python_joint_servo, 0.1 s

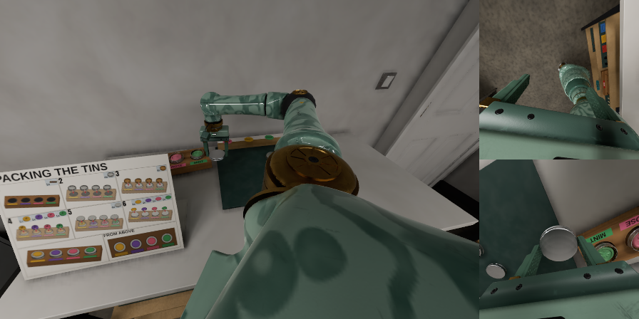R joints 96 90 -97 93 122 -101 -78, 367 -568 122, -1 1 -100, 93 37 0, 70. L joints 163 59 -137 119 158 -109 82, 360 309 329, 0 0 -100, 0 -100 0, 110. Torso joints 368. Base. Head -70 39. Camera 85 -81 536, 27 -73 -63, -94 -34 0
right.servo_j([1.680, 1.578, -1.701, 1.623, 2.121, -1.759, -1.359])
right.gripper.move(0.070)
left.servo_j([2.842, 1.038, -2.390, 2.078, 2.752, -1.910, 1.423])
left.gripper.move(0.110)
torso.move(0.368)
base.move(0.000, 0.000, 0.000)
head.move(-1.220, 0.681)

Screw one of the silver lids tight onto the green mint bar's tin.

right.servo_j([1.647, 1.352, -1.699, 1.323, 2.122, -1.707, -1.696])
right.gripper.move(0.060)
left.servo_j([2.838, 1.038, -2.390, 2.078, 2.749, -1.908, 1.421])
torso.move(0.369)
head.move(-1.218, 0.681)
